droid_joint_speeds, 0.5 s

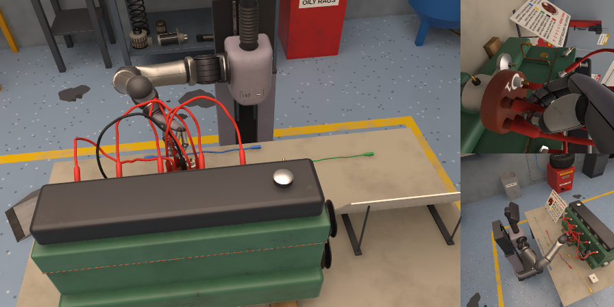R joints 120 78 89 99 -68 -63 -64, 521 -276 281, 64 -13 -76, 27 96 7, 7, tips 12 34 104, 20 54 106, 5 53 106, -9 35 48. Torso joints 582. Base. Camera 1331 -174 1102, -69 5 -72, 11 99 -4

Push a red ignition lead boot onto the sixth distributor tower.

[-0.04, 0.03, -0.04, 0.03, 0.00, 0.07, -0.03, 1.00, 0.000, 0.000, 0.000, 0.000, 0.000, 0.000, 0.000, 0.000, 0.000, 0.000, 0.002, -0.002, 0.000, 0.000, 0.000, 0.000]
